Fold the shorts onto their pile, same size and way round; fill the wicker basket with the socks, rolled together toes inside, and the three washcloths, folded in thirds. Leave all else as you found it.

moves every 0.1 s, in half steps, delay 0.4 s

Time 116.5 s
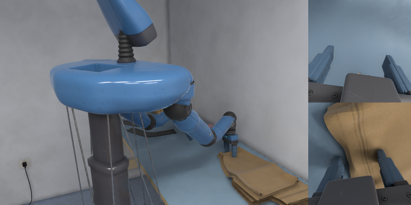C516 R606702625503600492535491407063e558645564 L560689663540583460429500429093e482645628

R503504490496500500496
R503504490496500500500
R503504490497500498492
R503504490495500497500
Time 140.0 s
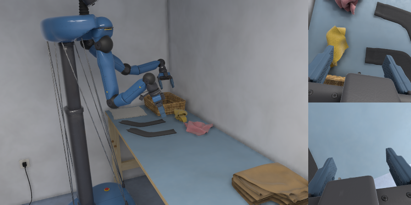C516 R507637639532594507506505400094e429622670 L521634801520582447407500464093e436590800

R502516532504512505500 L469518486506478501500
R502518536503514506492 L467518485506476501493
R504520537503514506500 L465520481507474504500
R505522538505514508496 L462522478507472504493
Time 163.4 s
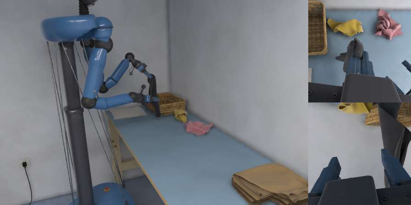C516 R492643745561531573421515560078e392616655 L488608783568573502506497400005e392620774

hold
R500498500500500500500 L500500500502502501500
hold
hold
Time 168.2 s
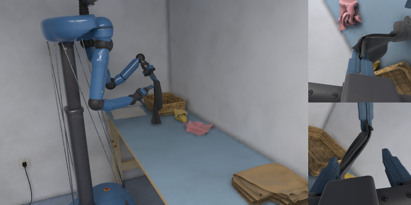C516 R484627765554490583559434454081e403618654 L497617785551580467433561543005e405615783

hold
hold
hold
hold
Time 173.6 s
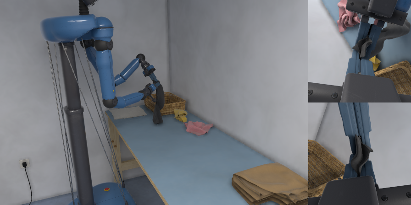C516 R502622787554484583560439449008e421622676 L497617785550580466434560545005e406615783

hold
hold
hold
hold
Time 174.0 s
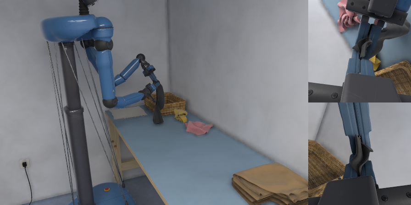C516 R502622787554484583560439449008e421622676 L497617785550580466434560545005e406615783

hold
L500500500500500500510
L500498500498500499512
R500498500500502500500
L497496501501500498520
L497496501
L496494502500500500508
R500500500 L490484506501500503500
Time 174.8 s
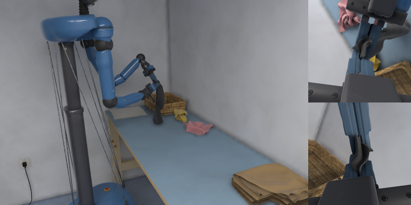C516 R502622787554484582560439449008e421622676 L497617785550580466434561544011e406615783

L484474507501500503507
L481468512
L478468517499500497510
L475474522495500492500
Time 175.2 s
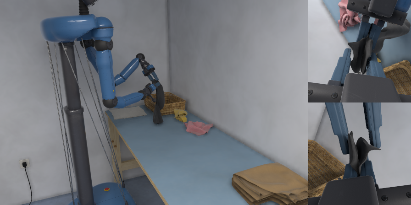C516 R502622787555484582560439448008e421622676 L497616786550580466434560545033e406615783

L477480528491500488510
L477486535489500484500
L478488538489500484500
L484494523493500489500
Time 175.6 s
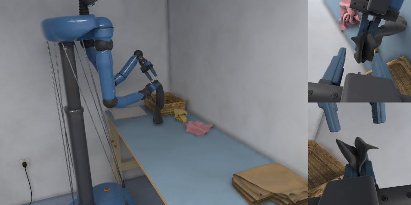C516 R502622788555484582560439448008e421622676 L492609789551579466435561544050e407615785

hold
hold
L501500498
hold
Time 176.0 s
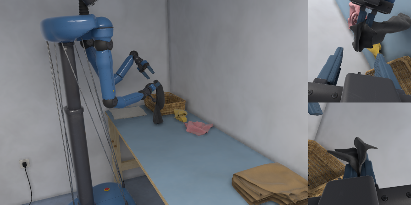C516 R502622788555485582560439448008e421622676 L487606796559570460442571539060e401616788

hold
hold
hold
hold
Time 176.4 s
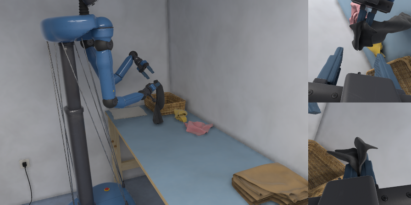C516 R502622787555484582560439448008e421622676 L487606796560569460442572539060e399617788

hold
R500502500491502488500
R500504500482504475500
R500504500481506470500
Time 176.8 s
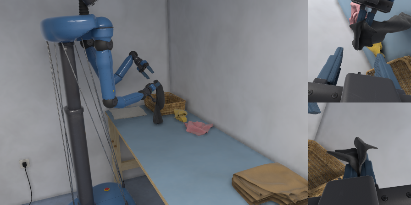C516 R502622788555485582560439448008e421622676 L487606796560569460442572539060e400617788

R500506500481506470500
R500506500478506471500
R502504501478506471500
R502504501480504472500
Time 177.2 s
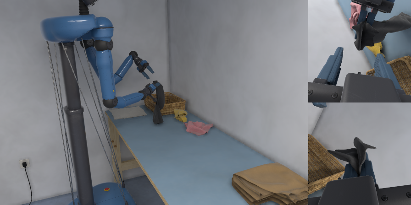C516 R502623788555485582551428453008e421622676 L487606796560569460442572539060e400617788

R500504500480504472500
R500504500479506469500
R500506500479506469500
R500506500480504472500
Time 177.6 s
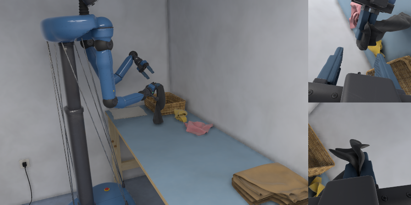C516 R502624788555486582531412464008e421622677 L487606796560569460442572539060e400617788

R500504500480504472500
R502504501480504472500
R502506501479506469500
R500506500479506469500
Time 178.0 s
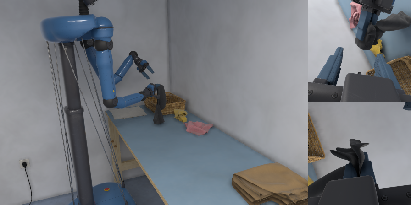C516 R502626788555487582509403478008e421622677 L487606796560569460442572539060e400617788

R500504500480504472500
R500504500480504472500
R500504500480504472500
R500506500478504471500
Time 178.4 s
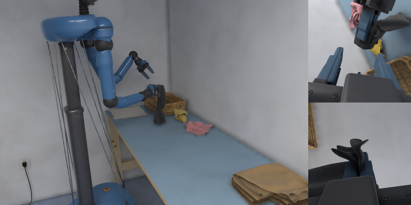C516 R502627788555487582487401494008e422622677 L487606796560569460442572539060e400617788

R502506501479504469500
R502504501481504470500
R500504500480504472500
R500506500478504471500
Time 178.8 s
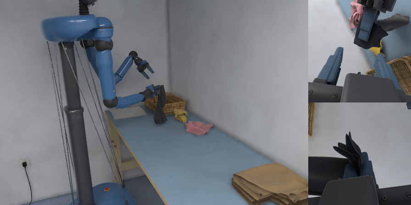C516 R502628788555489583466407510008e422622677 L487606796560569460442572539060e400617788

R500506500478504471500
R500504500481504470500
R500506500481504470500
R500506500480504472500
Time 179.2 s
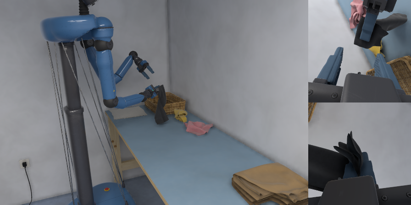C516 R503629788555489583446419525008e422622677 L487606796560569460442572539060e400617788

R500504500478504471500
R500504500478504471500
R502504501478504471500
R502506501481502470500
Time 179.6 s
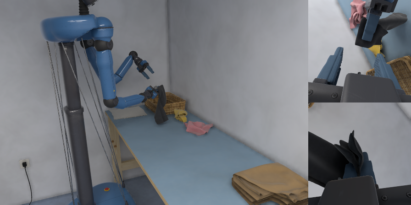C516 R503631788555490583431438539008e422622678 L487606796560569460442572539060e400617788

R500506500481502470500
R500506500478504471500
R500504500478504471500
R500504500480502472500
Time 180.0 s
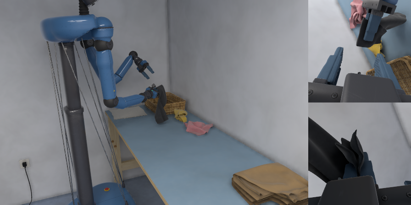C516 R503632789556491583421462549008e422622678 L487606796560569460442572539060e400617788

R500506500480502472500
R500506500479504469500
R500504500479504469500
R502504501478502471500
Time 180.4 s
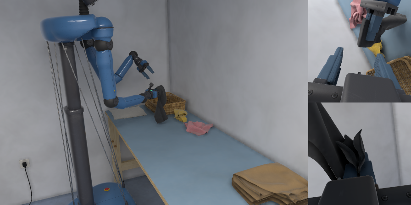C516 R503633789556492583417489555008e422622678 L487606796560569460442572539060e400617788

R502504501478502471500
R500506500481502470500
R500506500481502473500
R500502500487502483500
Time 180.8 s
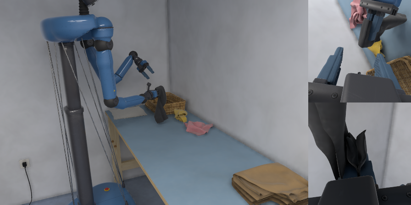C516 R503634789556493583419516556008e422622678 L487606796560569460442572539060e400617788

hold
hold
hold
R500502500491500488500
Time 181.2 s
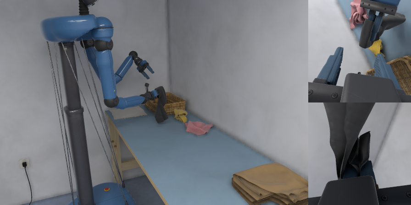C516 R504636789556494583426541553008e423622679 L487606796560569460442572539060e400617788

R500504500482502475500
R502504501481502470500
R502506501481502470500
R500506500478502471500
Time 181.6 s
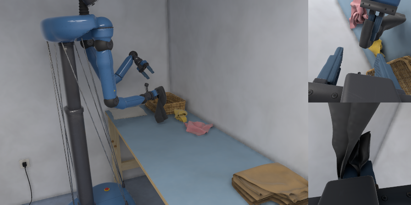C516 R503636789556494583427543552008e423622678 L487606796560569460442572539060e400617788

R500504500478502471500
R500504500479502469500
R500504500479502469500
R499504502480502472500
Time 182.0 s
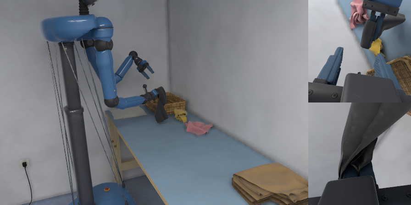C516 R504637789556495583439565545008e423622679 L487606796560569460442572539060e400617788

R501506503480500472500
R502506501478500471500
R500506500478502471500
R500504500480502472500
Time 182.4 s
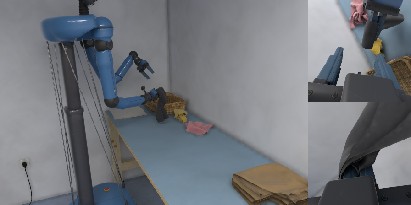C516 R504638789556496583457584533008e423622679 L487606796560569460442572539060e400617788

R500506500479502469500
R500504500479502469500
R500504500480500472500
R500504500478500471500
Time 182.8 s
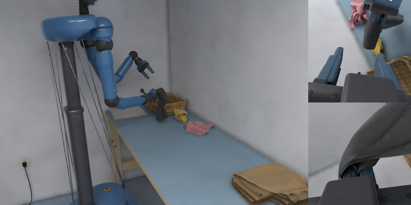C516 R504639789556497583477595519008e423622679 L487606796560569460442572539060e400617788

R500506500478500471500
R500506500480500472500
R502504501481502470500
R502504501479502469500
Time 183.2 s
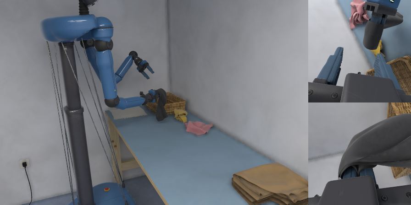C516 R504641789556498583499600503008e424622680 L487606796560569460442572539060e400617788

R500506500478500471500
R500506500478500471500
R500506500478500471500
R500504500478500471500
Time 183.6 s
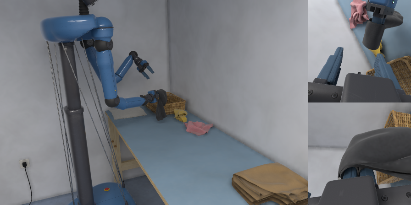C516 R505642789556498583522597488008e424622680 L487606796560569460442572539060e400617788

R500504500481500470500
R500506500481500470500
R500506500478500471500
R500504500478500471500
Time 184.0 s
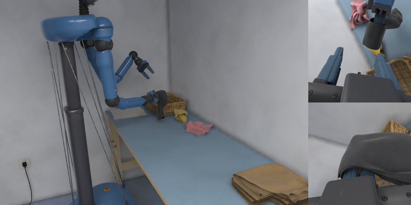C516 R505643789556500583542586472008e424622680 L487606796560569460442572539060e400617788

R500504500480500472500
R502506501480500472500
R502506501479500469500
R500504500479500469500
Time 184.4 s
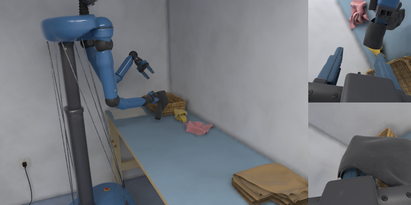C516 R505644790556501583560569459008e424622680 L487606796560569460442572539060e400617788

R500504500478500471500
R499504502478500471500
R499504502480498472500
R500506500480498472500
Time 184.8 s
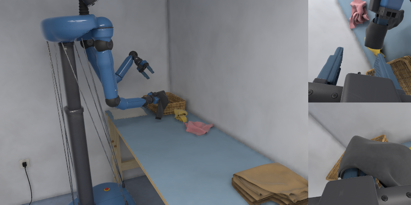C516 R505646790556501583573547450008e425622681 L487606796560569460442572539060e400617788

R503506499479500469500
R502504501479500469500
R500504500478498471500
R500506500478498471500
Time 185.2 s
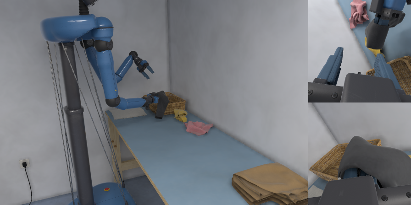C516 R505647790555503583581521445008e425622681 L487606796560569460442572539060e400617788

R500506500481500473500
R500502500489500484500
hold
hold
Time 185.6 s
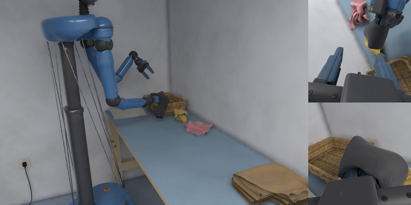C516 R505648790555504583583493445008e425622681 L487606796560569460442572539060e400617788

hold
hold
hold
hold
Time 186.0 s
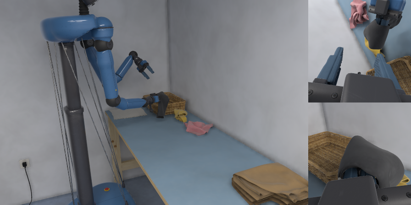C516 R506649790556504583582481446008e425622682 L487606796560569460442572539060e400617788

hold
hold
hold
hold
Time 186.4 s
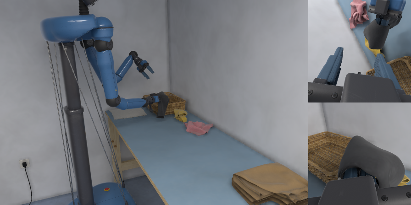C516 R506649790556504583582481446008e425622682 L487606796560569460442572539060e400617788

hold
R500508500492498490500
R500518500482496483500
R500522500480496479500
R498524499479496481500
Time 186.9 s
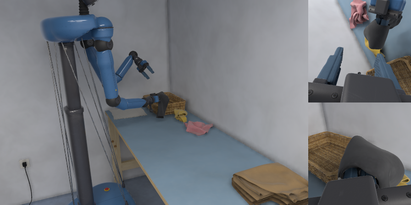C516 R505649790556504583582481446008e425622682 L487606796560569460442572539060e400617788

R499522497479496481500
R501520498480496479500
R500520500480496479500
R498520499479494481500
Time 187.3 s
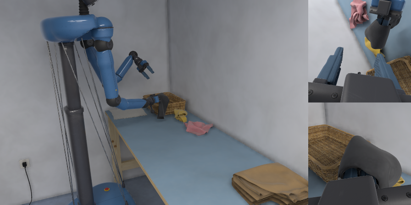C516 R506652790555507584580468450008e426622682 L487606796560569460442572539060e400617788

R498518499479494481500
R501516498480494479500
R500514500481494477500
R500512500481494477500
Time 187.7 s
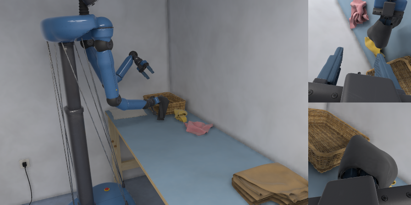C516 R506657790553512584575449459008e427622683 L487606796560569460442572539060e400617788

R498508499480494479500
R498506499480494479500
R500506500483494478500
R500504500484494476500
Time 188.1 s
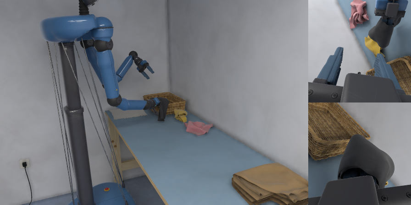C516 R506661789552516584567432472008e427622683 L487606796560569460442572539060e400617788

R499504497482492475500
R499504497481492477500
R500502500483494478500
R500502500483494478500
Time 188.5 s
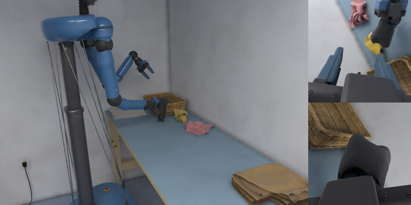C516 R505662789551520584556419485008e427622683 L487606796560569460442572539060e400617788

R500502500482492475500
R499502497482492475500
R499502497483492478500
R501504498481492477500
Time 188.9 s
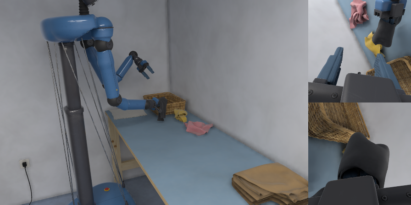C516 R506663789550523584541409500008e427622683 L487606796560569460442572539060e400617788

R500502500482492475500
R500502500482492475500
R498502499481492477500
R501502498481492477500
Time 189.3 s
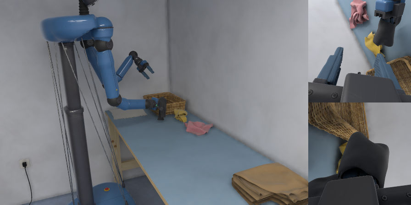C516 R505664789549525583524404515008e427622683 L487606796560569460442572539060e400617788

R501502498481490477500
R501502498481490477500
R499502497482492475500
R498502499482492475500
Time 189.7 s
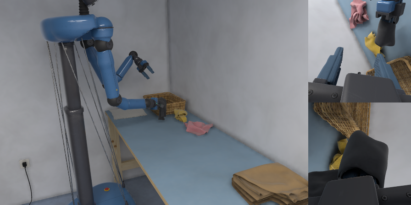C516 R506664789549528583506405529008e427622683 L487606796560569460442572539060e400617788

R500502500479492476500
R500500500479490476500
R501500498479490476500
R501502498481492477500
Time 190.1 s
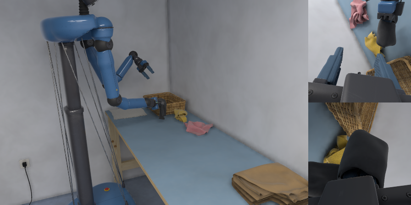C516 R506665788548531582487410542008e427622683 L487606796560569460442572539060e400617788

R499502497481492477500
R499502497480490474500
R501502498479490473500
R500500500479492476500
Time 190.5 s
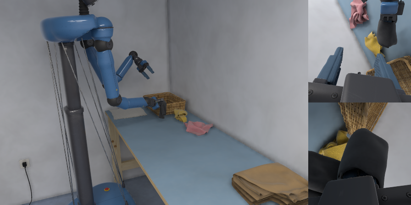C516 R506665788549535580468422554008e427622683 L487606796560569460442572539060e400617788

R501500498479492476500
R501500498478492475500
R501500498478492475500
R501500498481492477500
